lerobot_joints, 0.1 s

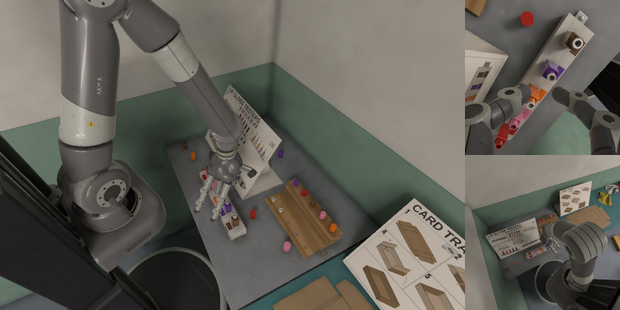R joints -11 19 -28 139 7 32 130, 376 -93 131, -6 -1 -100, -98 -21 6, 26, tips 0 -27 177, 30 118 163, 0 23 178, -30 124 157. Torso joints 807. Base. Camera 47 -483 831, 47 51 -72, 71 -70 -3
{"j1.pos": -10.6, "j2.pos": 18.9, "j3.pos": -27.5, "j4.pos": 139.4, "j5.pos": 7.5, "j6.pos": 32.0, "j7.pos": 130.0, "grip.pos": 17, "thumb_x.pos": 0.0, "thumb_y.pos": -27.2, "thumb_z.pos": 176.8, "index_x.pos": 30.3, "index_y.pos": 118.3, "index_z.pos": 162.7, "middle_x.pos": 0.0, "middle_y.pos": 22.6, "middle_z.pos": 177.7, "ring_x.pos": -30.3, "ring_y.pos": 124.4, "ring_z.pos": 157.2, "t1.pos": 806.8, "forward.pos": 0.0, "left.pos": 0.0, "turn_left.pos": 0.0}

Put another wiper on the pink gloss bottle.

{"j1.pos": -2.7, "j2.pos": 22.9, "j3.pos": -25.2, "j4.pos": 132.9, "j5.pos": 6.8, "j6.pos": 34.7, "j7.pos": 122.9, "grip.pos": 17, "thumb_x.pos": 0.0, "thumb_y.pos": -25.8, "thumb_z.pos": 175.9, "index_x.pos": 30.3, "index_y.pos": 123.0, "index_z.pos": 158.9, "middle_x.pos": 0.0, "middle_y.pos": 22.7, "middle_z.pos": 177.6, "ring_x.pos": -30.3, "ring_y.pos": 123.8, "ring_z.pos": 157.4, "t1.pos": 807.8, "forward.pos": 0.0, "left.pos": 0.0, "turn_left.pos": 0.0}
